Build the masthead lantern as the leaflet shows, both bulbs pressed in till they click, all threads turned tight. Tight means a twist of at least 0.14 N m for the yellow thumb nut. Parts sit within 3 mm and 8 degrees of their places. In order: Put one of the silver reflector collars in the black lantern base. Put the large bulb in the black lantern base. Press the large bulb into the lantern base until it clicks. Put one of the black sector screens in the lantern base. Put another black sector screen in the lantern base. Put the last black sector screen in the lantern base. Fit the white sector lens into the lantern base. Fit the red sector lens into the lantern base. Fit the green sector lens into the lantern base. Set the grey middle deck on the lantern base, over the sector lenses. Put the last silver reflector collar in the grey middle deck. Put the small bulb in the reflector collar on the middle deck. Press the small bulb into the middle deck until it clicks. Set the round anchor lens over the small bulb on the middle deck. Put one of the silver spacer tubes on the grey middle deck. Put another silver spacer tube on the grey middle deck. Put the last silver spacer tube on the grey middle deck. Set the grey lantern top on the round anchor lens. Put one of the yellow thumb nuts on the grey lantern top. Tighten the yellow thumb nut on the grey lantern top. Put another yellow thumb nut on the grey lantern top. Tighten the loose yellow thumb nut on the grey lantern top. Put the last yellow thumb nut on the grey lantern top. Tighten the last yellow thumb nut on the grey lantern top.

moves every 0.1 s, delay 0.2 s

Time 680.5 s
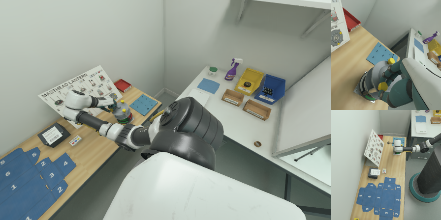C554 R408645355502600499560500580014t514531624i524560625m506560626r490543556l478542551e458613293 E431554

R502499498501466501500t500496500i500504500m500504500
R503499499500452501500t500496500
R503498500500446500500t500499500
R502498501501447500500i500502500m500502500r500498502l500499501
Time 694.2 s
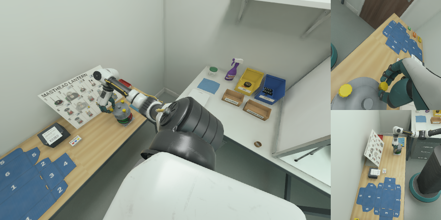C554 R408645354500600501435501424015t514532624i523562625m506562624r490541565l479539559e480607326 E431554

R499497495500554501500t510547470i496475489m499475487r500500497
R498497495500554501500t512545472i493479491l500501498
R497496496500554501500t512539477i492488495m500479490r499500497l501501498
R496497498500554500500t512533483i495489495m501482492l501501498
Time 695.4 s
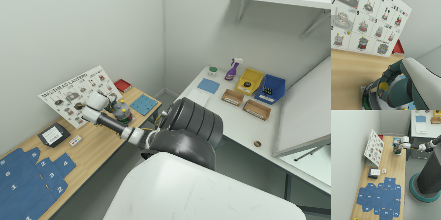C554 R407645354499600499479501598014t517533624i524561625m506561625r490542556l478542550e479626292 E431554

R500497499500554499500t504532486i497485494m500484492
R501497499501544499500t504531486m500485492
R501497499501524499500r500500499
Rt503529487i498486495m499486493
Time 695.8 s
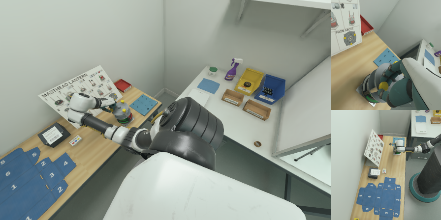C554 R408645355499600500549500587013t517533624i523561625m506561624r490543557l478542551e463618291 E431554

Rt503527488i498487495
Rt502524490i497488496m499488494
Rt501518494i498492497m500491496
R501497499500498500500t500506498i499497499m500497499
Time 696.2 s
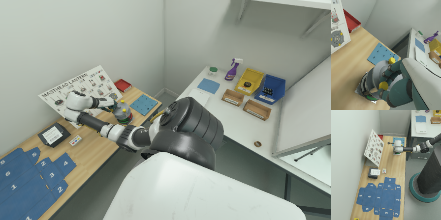C554 R408645355500600500560500580012t517533624i524561625m506561624r490543556l478542551e459615292 E431554

R501497499500492500500t500499500i501501500m501501500
R502498499500475500500t500497500i500503500m500503500
R503498498500458500500i500503500m500504500
R503498498500448500500
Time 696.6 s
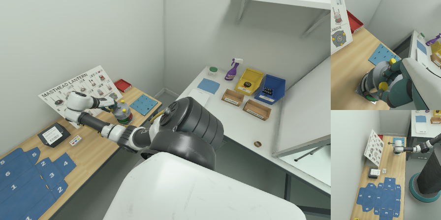C554 R408645355500600500554500584016t517531624i524562625m506562625r490543556l478542551e460615292 E431554

R502498499500445500500i501500500m500501500
R500498500501446500500t499499500i500499500r500499502l500499501
R500499500501445500500
R499499500500445500500t499499500i499500500l500500501
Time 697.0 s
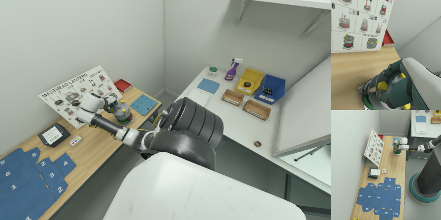C554 R408645355500600499487501599020t517529624i525564625m506565625r490543556l478542551e474624290 E431554

R499498500500446500500r500500502l501500502
R499498499500446500500i500501500
R499498499500447500500
R499499499499446500500
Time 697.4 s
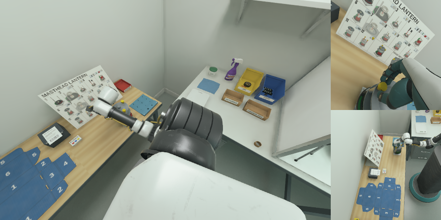C554 R408645355501600501423500564021t516528624i524564625m506565625r490542559l478541553e489626300 E431554

R499499499499446500500r500499502l500499501
R499498499499446500500t499500500i500501500m500501500r500498503l500500502
R499498499499446500500r500498503l500500502
R499498499498446500500r500500502l500500502
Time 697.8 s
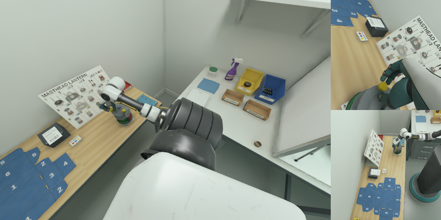C554 R407645355501600501400501495022t516528624i524565625m506565625r490541561l478540555e497619317 E431554

R499498498499446500500r500500502
R500498497499446500500r500500502l500500502
R502497496499449500500r500500502
R502497497500466500500
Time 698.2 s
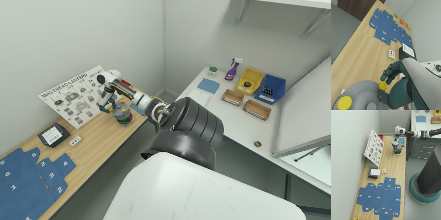C554 R407645354500600501430501429023t515528624i524565625m506566625r490540564l478540557e486610325 E431554

R501497498500486500500l501499501
hold
hold
hold
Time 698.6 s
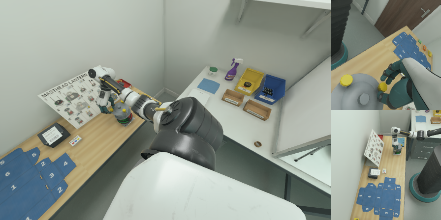C554 R408645354500600500463500407023t515528624i524565625m506566625r490540565l479540559e472603325 E431554

hold
R500499498500503500500t500505500i499497500m500496500r500500501l500500501
R501499498501509500500
R503499498501526500500t500499500i500497501m500496501
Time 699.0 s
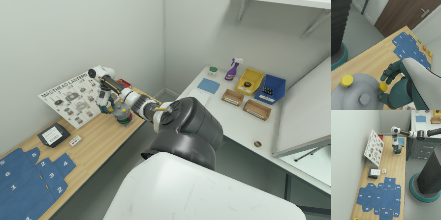C554 R407645354500600500462500407023t515528624i524565625m506566625r490540565l479539559e471603325 E431554

R503498497500543500500t500506499i500499500m500499500
R503498496500553500500t503525491i499491497m500491496r500500498l500500498
R501498497500556501500t505541480i497482492m499483490r500500497
R499498496500558501500t507541477i497481491m499479488r500500497l501500497
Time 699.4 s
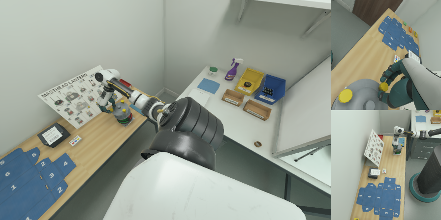C554 R408645354501600501428501430016t514530624i524562625m506562625r490540566l479539560e483608326 E431554

R498497496500558501500t507540479i497481492m499478489r500500497
R497497497500558501500t507538479m501479489r500500497l501501498
R497497498501556501500t506536481i497484493m500480490r500500497l500500498
R497497498501557500500t505530486i497488495m501485493r500500497l500500498
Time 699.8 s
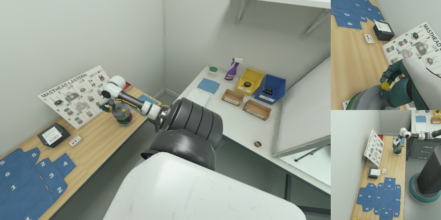C554 R408645353501600500400501502011t514534623i524559624m506562625r490540562l479540556e497618319 E431554

R497497500501558500500t501524491i498491497m506489495r500500497l500500498
R497497500501559500500t500519493i498492497m505491496l500501498
R497497500501560500500t499517494i498494498m502491496r500501498l500501498
R498497500501561499500t499514496i498496499m501493497l500501498
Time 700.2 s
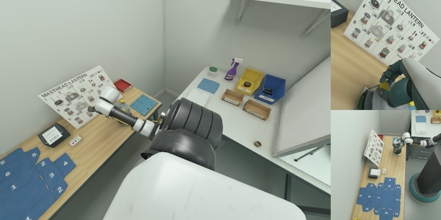C554 R407645354500600499430500571011t516534624i524559624m505562625r491540559l479540554e490626301 E431554

R498498501501561499500t500511496i498498499m501493497r499501499
R499498501501562499500t501512496r499501499l500501499
R501497500501561500500i499497499
R503497500501553500500t502518494i499494498m500488495r500502499
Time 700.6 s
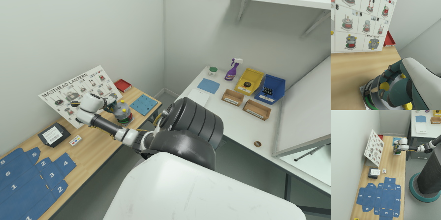C554 R407646355500600500505500600013t514533624i524559624m505563625r490541557l478541551e473624290 E431554

R503497499500532499500t503527488i498489496m500483492
hold
Rt503526489
Rm500485493
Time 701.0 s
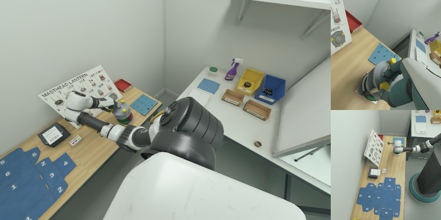C554 R408646354500600500560500580011t515534624i524559624m505562625r490543556l478542551e460615292 E431554

R501498498500500500500t502523491i497491497m500488495
Rm500487494
hold
hold
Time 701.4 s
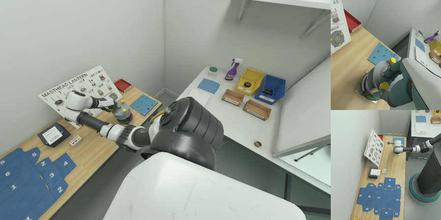C554 R408645354500600500560500580012t515534624i524559624m505562625r490543556l478542551e459614292 E431554

R501498499500500500500
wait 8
R501498499500497500500t500516495i498494498m500492497
R502497499500491500500t500504499i500499499m500498499
R504498498500472500500t500499500i500502500m500502500
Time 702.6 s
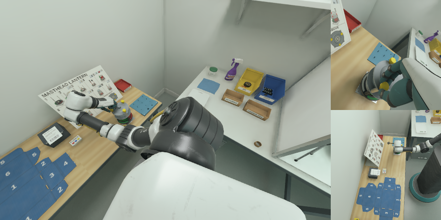C554 R407645355500600500560500580012t515534624i524559624m505562625r490543556l478542551e459614292 E431554

R504498499500453500500t500497500i500504500m500504500
R504498499501442500500t499497499
R503498500501439500500
R501498500501438500500m501500500
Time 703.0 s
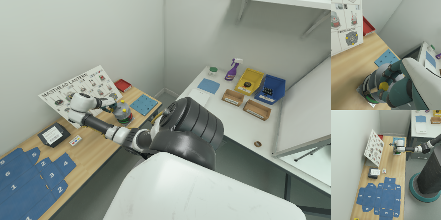C554 R408646354500600499530501595017t517531624i524562624m505564625r490543556l478542551e467620290 E431554

R499497500500438500500m500499500
R498497500500439501500
R498497499500440501500t500499501i499502501m501500500r500497510l501497509
R498498499500441501500t500507499i499498500m501496499r500498508l501497507
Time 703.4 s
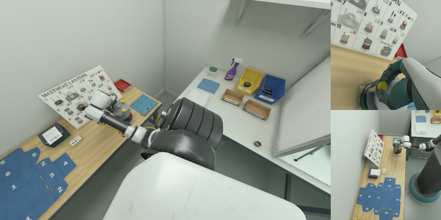C554 R408646355501600500450501586021t516529623i524564624m505565625r490543556l478542551e484626295 E431554

R498498498500441501500t500499501i500502501m501501500r500499507l500499506
R498497498499441501500r500500502l500500502
R498497499499441501500t499497501r500500502
R498497499499441501500t499499500
